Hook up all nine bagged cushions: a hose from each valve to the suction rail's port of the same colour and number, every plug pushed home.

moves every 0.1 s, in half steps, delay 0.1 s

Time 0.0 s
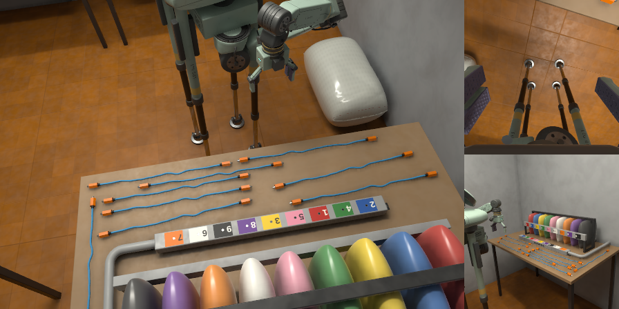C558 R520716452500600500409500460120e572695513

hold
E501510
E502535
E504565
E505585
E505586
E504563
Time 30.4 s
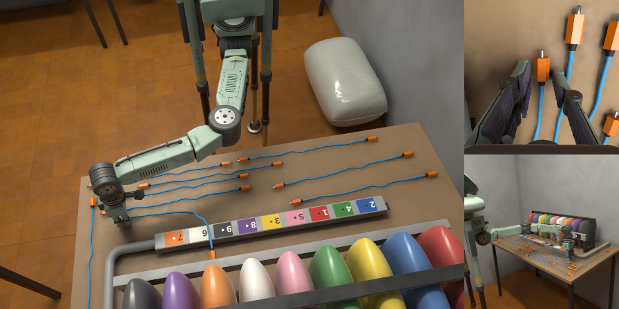C558 R399765360490599498477500597026e484709405

R500500500
hold
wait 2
R500500500500500500474
hold
hold
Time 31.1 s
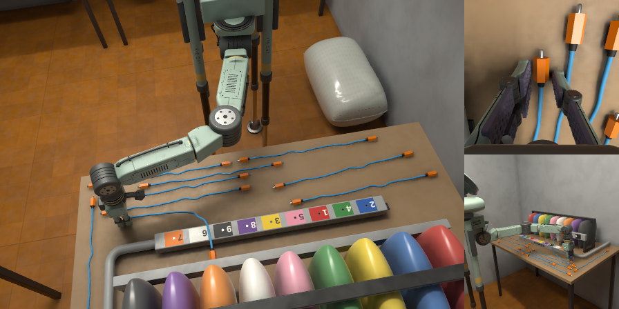C558 R399765360490599498477500597022e484709405

hold
hold
hold
hold
hold
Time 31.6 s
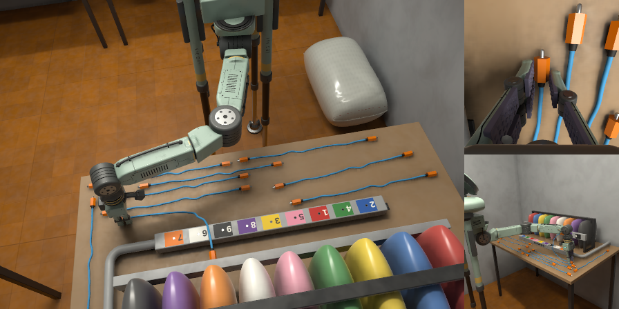C558 R399765360490599498477500597017e484709405

hold
hold
R500474500
R504448501494506499500
R518432501478526499500
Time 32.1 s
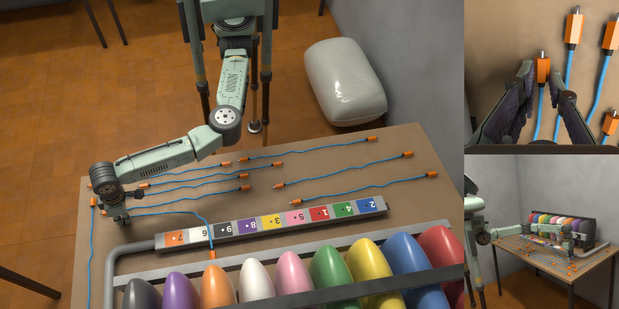C558 R399760360490599496479501598017e484706405

R534434501460546498500e575454502
R548450503450556494500e596454507
R558468507449558490500
R558486507450554484500
R558494505448552480500
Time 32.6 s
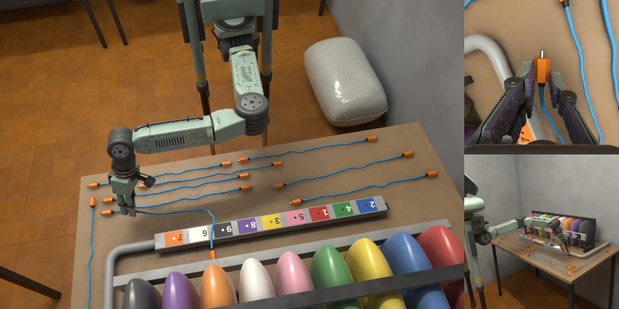C558 R410749361486592464521539590017e503698407

R558496505447550476500e577466524
R558496507450546472500e565462526
R558498507447544465500e555460527
R558498507447540461500e544460527
R558498507446536457500e532458525
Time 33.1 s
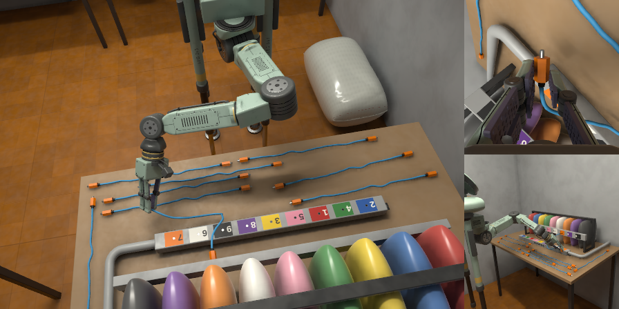C558 R427748363484566427570560538017e525687415

R558496505446532455500e529482519
R560496503445528453500e530500513
R557498497447524451500e527516508
R546500475447518449500e506518499
R534502451447512449500e484512487
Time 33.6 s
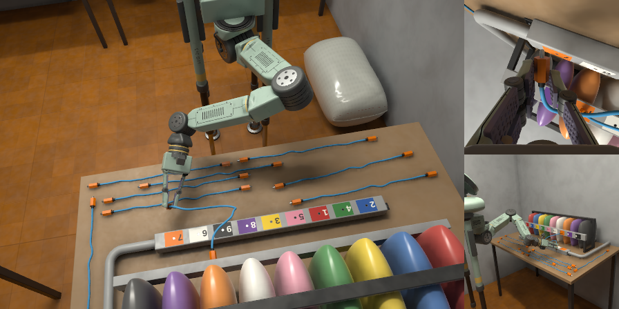C558 R442747362485531406595529494017e531686418

R512506425456508457500e461506480
R493510414468504469500e465526476
R489508427485502481500e488544484
R495506453495500493500e501534492
R499502480e502512498
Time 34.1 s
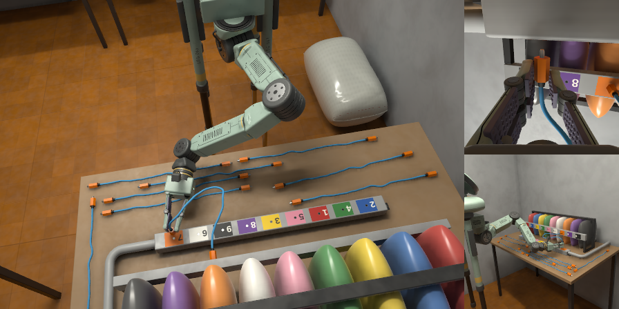C558 R442749344486511402599501486017e526693413

hold
hold
hold
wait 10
R500502500
R500506500498502500500
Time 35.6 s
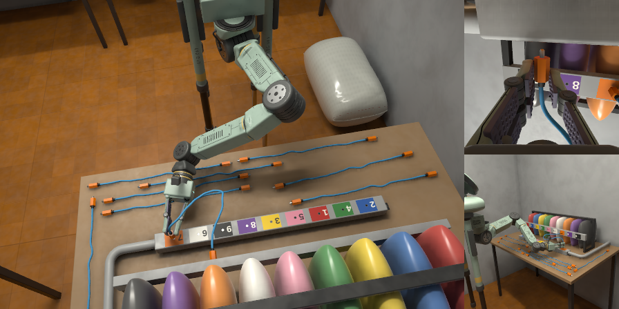C558 R442749344486511402599502486017e526693413

R500510500
R500512500498500500500
R500512500
R500512500
R500512500
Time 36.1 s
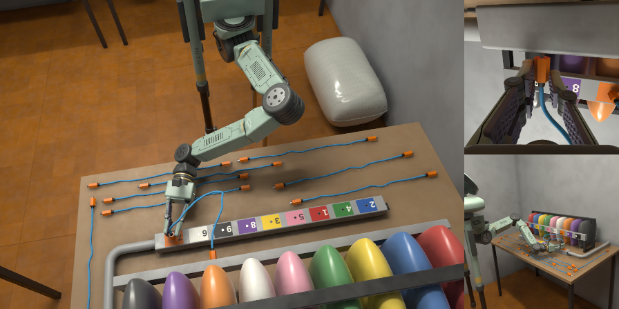C558 R442752344486509401599502486017e525696413

R498516500
R500518500
R500522500
R500524498
R498526498
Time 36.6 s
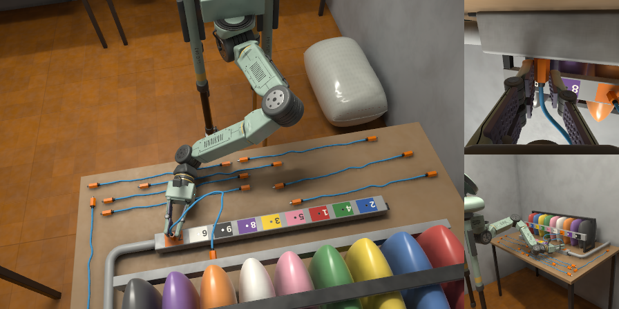C558 R442753344486507401599502486017e525698412

R498526498
hold
R500514500
R500510500
R498504500
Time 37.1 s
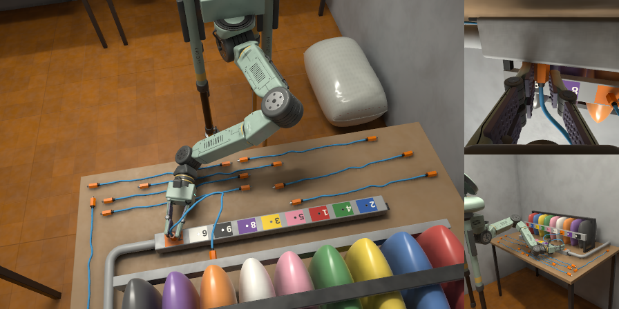C558 R442754344486507401599502486017e525699412

R498500500
R498496500
R500496500
hold
hold
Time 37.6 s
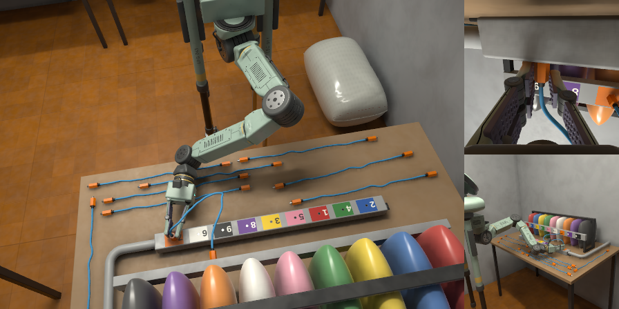C558 R442754344486510402599502486017e525698412

R500496500500500500513
hold
hold
R500502500
hold
hold
